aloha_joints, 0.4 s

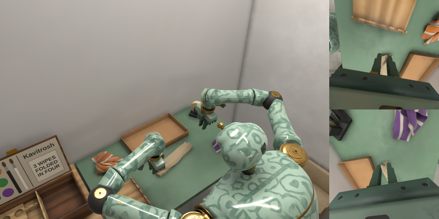R joints 115 44 -89 104 126 -110 6, 555 -198 152, 18 1 -98, -98 0 -18, 16. L joints 113 41 -90 117 122 -108 21, 497 150 120, 18 -1 -98, 98 0 18, 16. Torso joints 201. Base. Camera -163 510 1087, 64 -43 -64, -58 -81 -4
[1.972, 0.715, -1.579, 2.049, 2.134, -1.881, 0.368, 0.14, 2.009, 0.765, -1.551, 1.818, 2.205, -1.924, 0.104, 0.15, 0.201, 0.000, 0.000, 0.000]

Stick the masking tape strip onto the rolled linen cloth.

[1.972, 0.715, -1.579, 2.049, 2.134, -1.881, 0.369, 0.14, 1.942, 0.910, -1.453, 1.874, 2.085, -1.853, -0.116, 0.18, 0.201, 0.000, 0.000, 0.000]
